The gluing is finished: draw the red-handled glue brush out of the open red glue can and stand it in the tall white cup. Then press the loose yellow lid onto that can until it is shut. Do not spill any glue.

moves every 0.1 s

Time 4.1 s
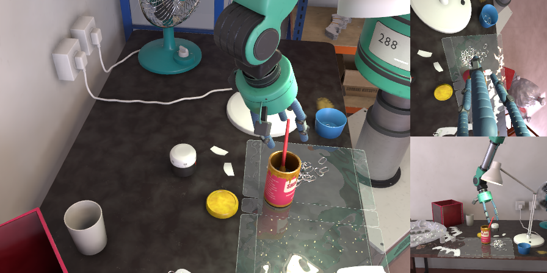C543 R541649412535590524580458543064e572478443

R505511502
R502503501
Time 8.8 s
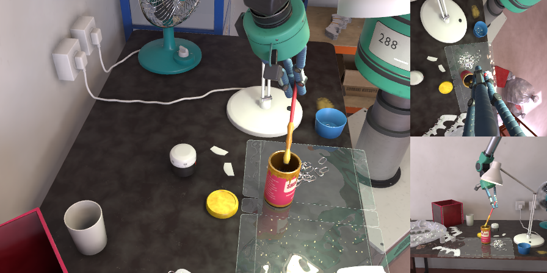C543 R542622417535591523580458543013e584461455

R500486502
hold
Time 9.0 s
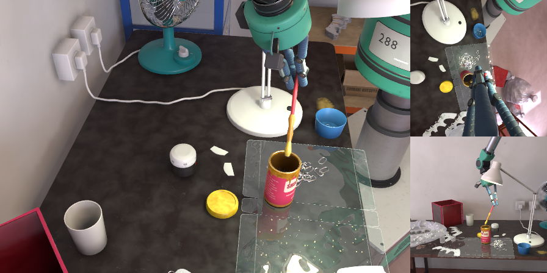C543 R542618418535591523580458543013e586459456

hold
hold
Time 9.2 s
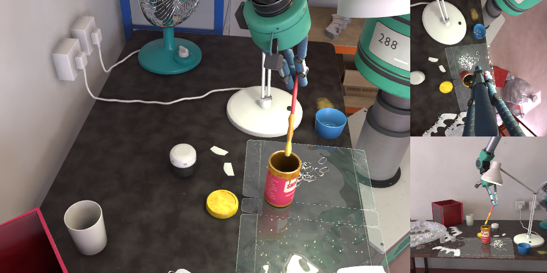C543 R542619418535591524580458543013e585460456

R487500495495494501500
R473501490490487502500
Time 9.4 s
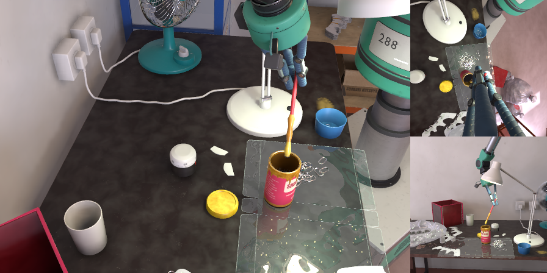C543 R540619417534591522578459547013e585460456

R461501487487482504500
R455502485485479506500
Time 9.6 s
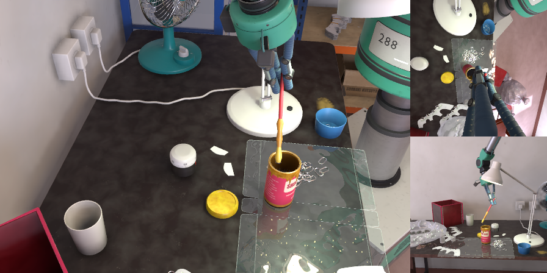C543 R532619414530594518572466560013e583461457

R451501483485477508500
R451502483485476509500
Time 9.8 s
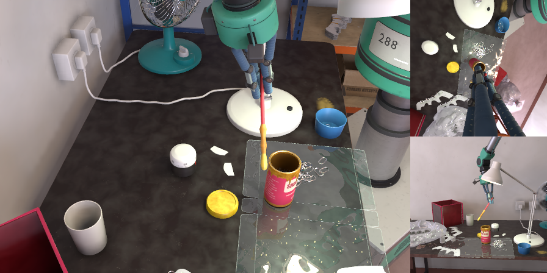C543 R522620411522597512562476575013e581461458

R451501482487475510500
R451501483488475510500
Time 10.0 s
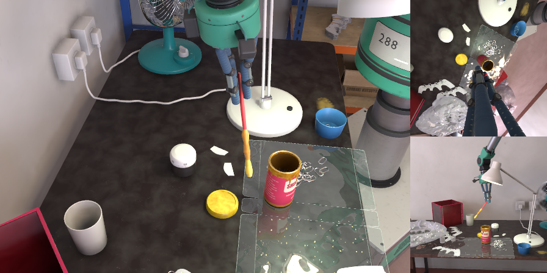C543 R511620407515599506548488587013e579463458

R450501482489475511500
R451501483490475512500
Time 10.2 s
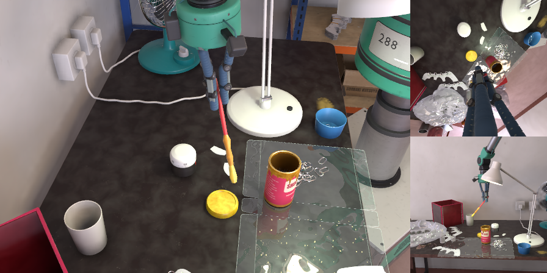C543 R501620404507600500532497595013e576464458

R451501483492474512500
R451502483494474513500
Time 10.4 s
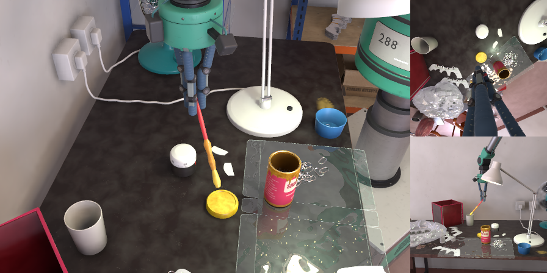C543 R490621400500600495513505599013e574466458

R450501483495474514500
R451501483496474514500
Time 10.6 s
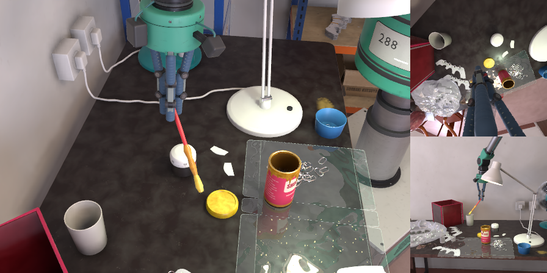C543 R480621397492599491493508599013e571469457

R450500483497474514500
R451500483498474514500
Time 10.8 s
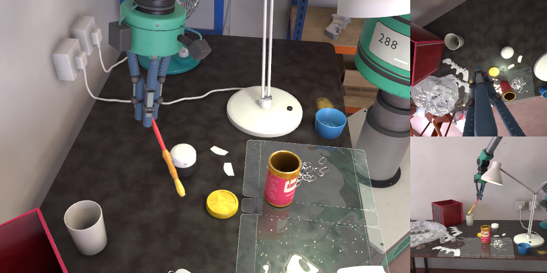C543 R469621393485598487473509596013e567472457

R450500483499474515500
R450501483500474515500
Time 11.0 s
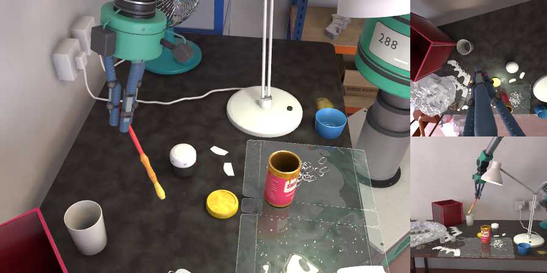C543 R459622390478596483455505589013e563476456

R451501483501475515500
R451500483502476516500
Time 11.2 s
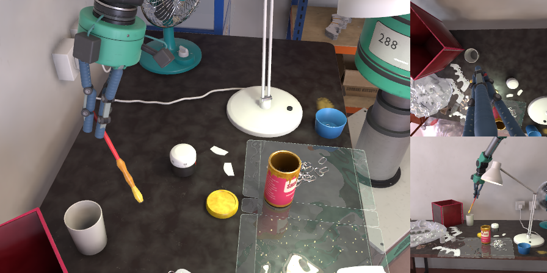C543 R448622386472594480438499579013e559480455

R452500483503476516500
R454500484504477515500
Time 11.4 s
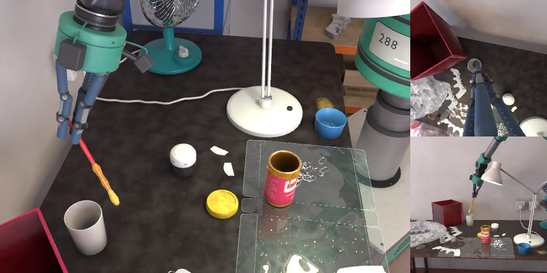C543 R438622383466591477426490566013e555485454

R462500487504482513500
R473500491503487511500
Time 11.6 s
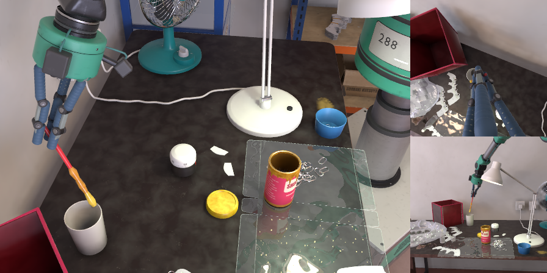C543 R429622380462589474419481555013e552490452

R486499495501492507500
R495499498
